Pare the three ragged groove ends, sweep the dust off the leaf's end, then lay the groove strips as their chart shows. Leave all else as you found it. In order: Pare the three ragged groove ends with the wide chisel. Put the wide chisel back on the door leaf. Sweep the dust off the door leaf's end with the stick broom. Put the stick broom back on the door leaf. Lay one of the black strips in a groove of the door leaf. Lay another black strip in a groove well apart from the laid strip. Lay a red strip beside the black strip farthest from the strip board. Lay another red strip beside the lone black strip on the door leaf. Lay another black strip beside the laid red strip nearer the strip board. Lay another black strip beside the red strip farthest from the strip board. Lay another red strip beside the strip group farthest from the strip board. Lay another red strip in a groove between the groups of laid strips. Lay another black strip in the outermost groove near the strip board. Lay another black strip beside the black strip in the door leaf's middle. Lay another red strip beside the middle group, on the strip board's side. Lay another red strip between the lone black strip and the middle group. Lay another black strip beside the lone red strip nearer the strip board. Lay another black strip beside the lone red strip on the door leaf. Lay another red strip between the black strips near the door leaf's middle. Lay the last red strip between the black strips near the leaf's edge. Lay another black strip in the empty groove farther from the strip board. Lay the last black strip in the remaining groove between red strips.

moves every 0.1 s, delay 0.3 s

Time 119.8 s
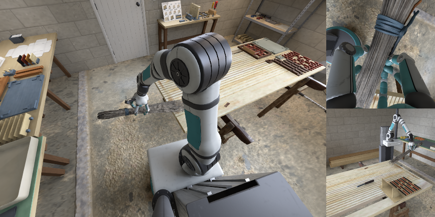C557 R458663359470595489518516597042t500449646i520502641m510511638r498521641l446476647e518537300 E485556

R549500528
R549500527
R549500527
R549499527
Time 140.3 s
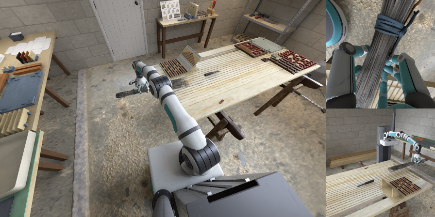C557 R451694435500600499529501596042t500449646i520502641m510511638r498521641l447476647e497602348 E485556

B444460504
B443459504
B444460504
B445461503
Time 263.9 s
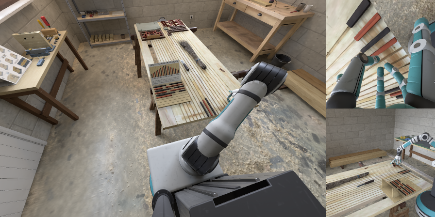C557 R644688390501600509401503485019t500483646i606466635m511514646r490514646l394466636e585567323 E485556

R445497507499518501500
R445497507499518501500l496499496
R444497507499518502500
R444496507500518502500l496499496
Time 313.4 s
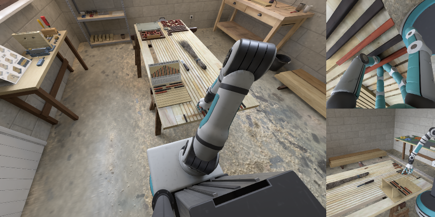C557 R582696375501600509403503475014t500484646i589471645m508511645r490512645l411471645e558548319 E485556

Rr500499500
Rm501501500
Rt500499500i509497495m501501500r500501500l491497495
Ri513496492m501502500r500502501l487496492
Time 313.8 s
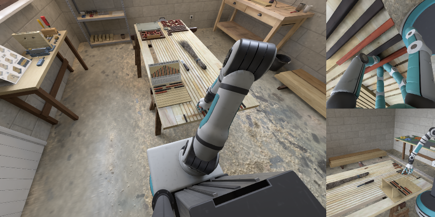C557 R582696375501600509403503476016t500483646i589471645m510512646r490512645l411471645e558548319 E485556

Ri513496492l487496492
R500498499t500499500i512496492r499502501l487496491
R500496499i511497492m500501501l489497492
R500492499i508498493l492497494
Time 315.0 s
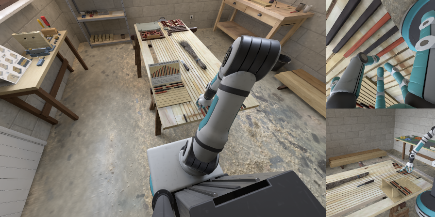C557 R578688377501600509401503484020t500482646i613463629m511514646r489515647l388464629e554544315 E485556

R468497517499520501500
R468497517500519502500
R469497517500519502500
R469497517500519501500
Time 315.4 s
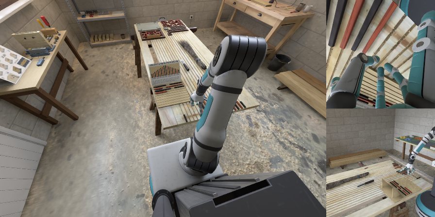C557 R565686385503600507401502511019t500482646i612464630m510514646r490515647l387464629e548545318 E485556

R469497517499519501500
R469497517499519502500
R469497517499519502500
R469497517500519501500
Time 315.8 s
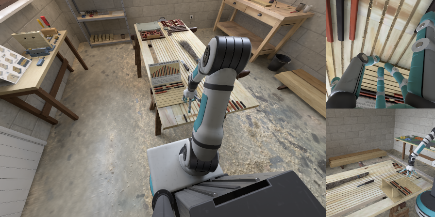C557 R551685393503600505408501539020t500482647i612464630m511514647r490515647l387464629e542546322 E485556

R469496517500519501500
R469497517499519502500
R469497518499519502500
R469497518500519501500
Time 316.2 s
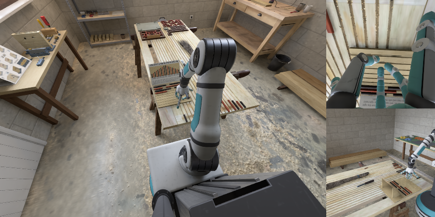C557 R537684400503600503423500564020t500482647i612464630m511514647r490515647l387464629e536549326 E485556

R468498518500518501500
R464500519500517502500
R460503522500515502500
R458505524499513501500
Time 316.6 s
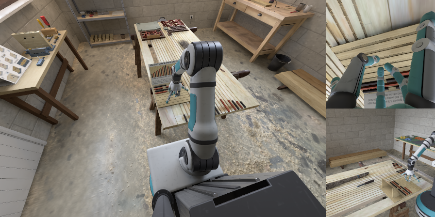C557 R524683408502600501445500583020t500482647i612464630m511514647r490515647l387464629e530554331 E485556

R457507524499512501500
R466506518500509501500
R478503511501506501500
R490500506
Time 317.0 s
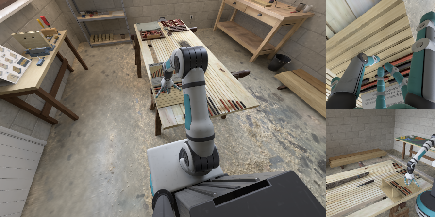C557 R506684418501600500466500594020t500482647i612464630m511514647r490515647l387464629e523562337 E485556

hold
hold
hold
R501499499500500500500
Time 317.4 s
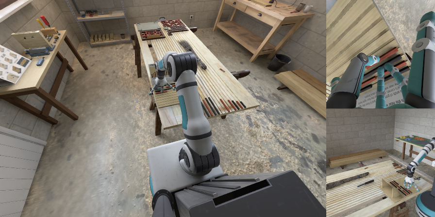C557 R496687424500600500475500597020t500482647i612464630m511514647r490515647l387464629e518568341 E485556

hold
R501503499
R502508499
R503512499
R502513499
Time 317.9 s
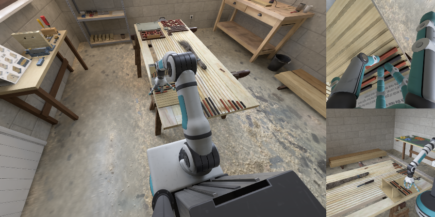C557 R495687424500600500475500597020t500482647i612464630m511514647r490515647l387464629e518568341 E485556

R501510499
R501506499
R501503499r499501500
hold
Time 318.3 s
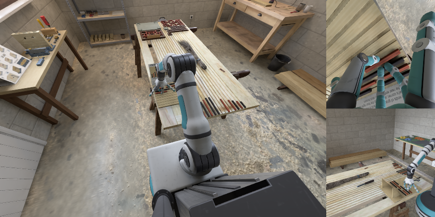C557 R496691424500600500475500597020t500482647i612464630m511514647r490515647l387464629e518571343 E485556

Rt500501500m500501501r500501501
Rt500504500m498498501r502498501
Rt500505500m497498501
Rt500505500m500502500r499502500
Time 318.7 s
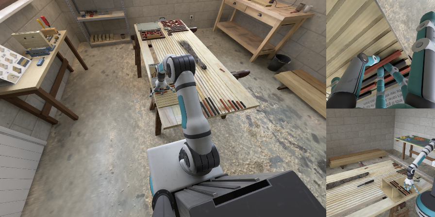C557 R496693424500600500475500597017t500482647i612464630m510513646r490513645l387464629e517571343 E485556

Rt500502498i501500499m498499498r501499498l501500501
Rt500505496i499500501m496495496r504495496l504501504
Rt500508494i495501504m495492495r505492495l506502505
Ri493502506m496493496r505493496l507502506
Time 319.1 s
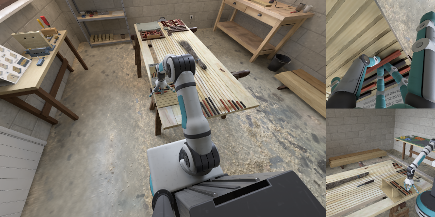C557 R496693424500600500475500597014t500485647i612464630m509512647r491512647l387464629e517571343 E485556

Rt500508496i493502505r503494497l506502505
R501500499i494502505l506502505
Ri494502504m497494497l506502505
Ri494502504l506502504
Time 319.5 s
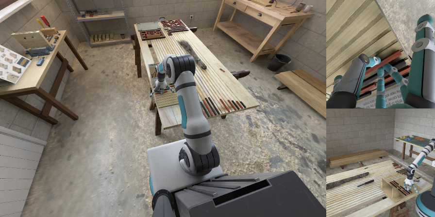C557 R496693424500600500475500597011t500486645i607465634m508511645r493511645l393465634e517571343 E485556

R501499499i496501502l503501502
R501497499i496501502
R501492499i496502502
R502486498i495502503
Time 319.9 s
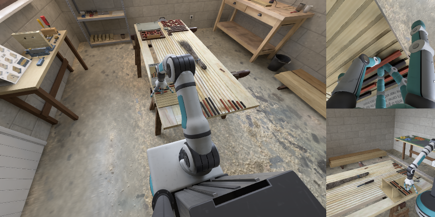C557 R496693424500600500475500597011t500486646i599468640m508511645r493511645l400468640e517571343 E485556

R508482494500497500500i495502503r502494497
R516482488500493500500
R527485479500489500500
R536488471501485499500
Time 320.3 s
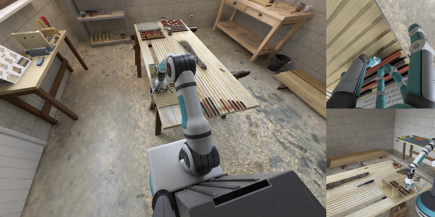C557 R496690424500600500475500597011t500486646i594470643m508511645r493511645l403469642e518569342 E485556

R539492469501482499500i499500500m498493497
R538495470500481499500
R534498473500482499500
R530500476501482499500
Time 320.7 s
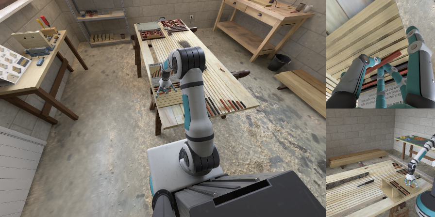C557 R507684415501600501460499592011t500486646i591471645m508511645r492511645l403469642e523559335 E485556

R528501478501481498500
R528502478501481498500i499500500m498493496r501493497
R527502478500482499500
R527502478500482499500
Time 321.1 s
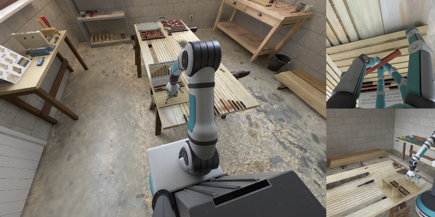C557 R521683404501600502436499577011t500486646i590471645m508511646r493511645l403469642e530551328 E485556

R527502479501482499500
R527502478501482499500
R527502478501482498500
R527502478501481498500
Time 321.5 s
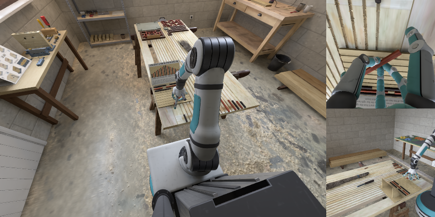C557 R533684394502600504417500556011t500486646i589471645m508511645r492511645l403469642e534547323 E485556

R527502478500481499500
R527502478500482499500
R527503478501482499500
R527503479501481499500
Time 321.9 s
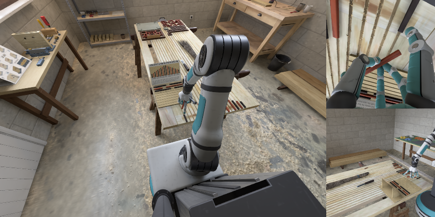C557 R544686385503600506405500530011t500486646i589471645m508511645r492511645l403469642e539544318 E485556

R526502479501481498500m499493496
R526502479501482498500
R523505481500485499500
R518508485500488499500
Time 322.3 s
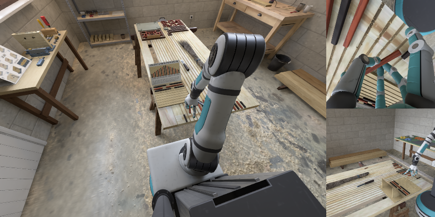C557 R555687377502600508400501506011t500486646i589471645m508511645r492511645l403469642e544541313 E485556

R511508491500492499500
R505507495
R501504498500499500500t500509495m500493497r500494497
hold
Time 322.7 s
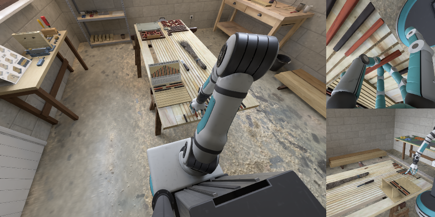C557 R565690368501600509402503479011t500486646i589471645m508510645r492511645l403469642e548541311 E485556

hold
R500503500
R499506500
R499506500
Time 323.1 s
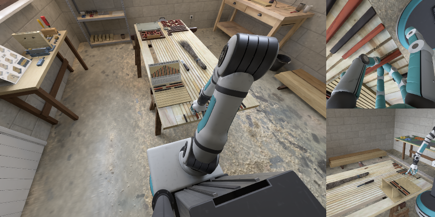C557 R567692367501600509403503476011t500486646i589471645m509510645r492511645l403469642e550542312 E485556

R500505500
R502504500
R504502500
R502501499
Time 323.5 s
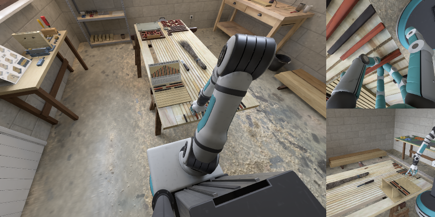C557 R566694367501600509403503476011t500486646i589471645m509510645r492511645l403469642e550543314 E485556

R498501499
R499501499
R502501500
hold
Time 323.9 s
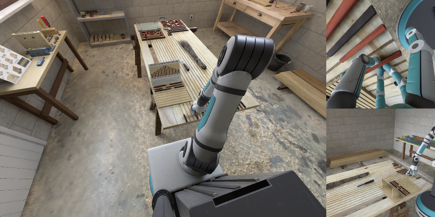C557 R567695368501600509403503476011t500486646i589471645m508511645r492510645l403469642e551544315 E485556

R500500499t500507496m500495498r500495498l498499499
Rt500502499m500498500r500498500l499500500
Rt500499500m501500500r499500500
Rm501501500l501500501
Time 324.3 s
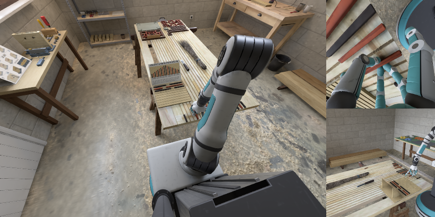C557 R567696368501600509403503476011t500486646i589471645m508511645r492511645l403469642e551544316 E485556

Rt500499500r499501500
Rm501501500r499501500
R500499499t500499500i502500499m502501501l498500499
Rt500499500
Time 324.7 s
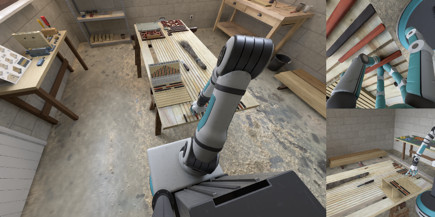C557 R567696368501600509403503476014t500484646i589471645m508511645r491511645l403469642e551544316 E485556

R499498499m502501500
hold
Ri501499499l499499500
Rt500499500i512496494m500501500r499501500l493497495
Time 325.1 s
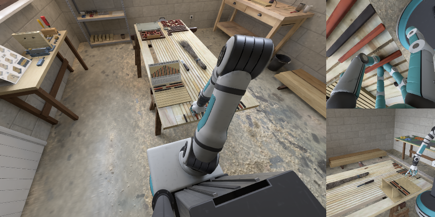C557 R567696367501600509403503476016t500483646i590471644m510512646r491512645l402469641e551544316 E485556

Ri515495491m500502501r499502501l491497493
Rt500499500i513496492l494498495
R500498499i511497491l491497492
R500496499i508497493l492497493
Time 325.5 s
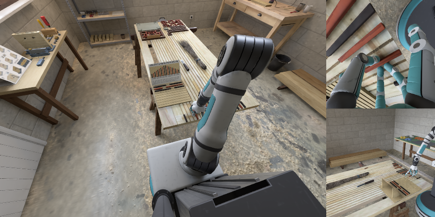C557 R567696367501600509403503476018t500483646i598468641m511513645r490513646l399467639e551544316 E485556

R500492500
R500487500i503499497l494498494
R499484502500502500500
R498483506500505500500l497499497
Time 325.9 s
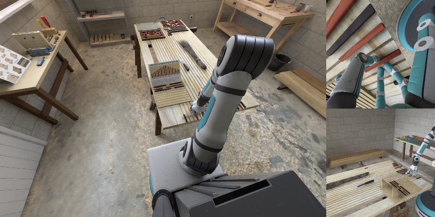C557 R567695367501600509403503476020t500482646i610465632m511514646r490514646l393465635e550543315 E485556

R495487514500510500500
R493492520500514501500
R492495523499517501500
R491496525499518501500l497499497
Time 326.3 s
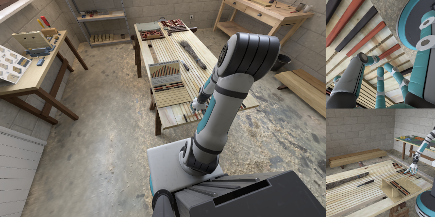C557 R566688370502600509402503482020t500482646i612464629m511514646r490514646l390464632e549541311 E485556

R490497525499519501500
R490497525500519501500
R491497524500518501500
R491497525500518502500
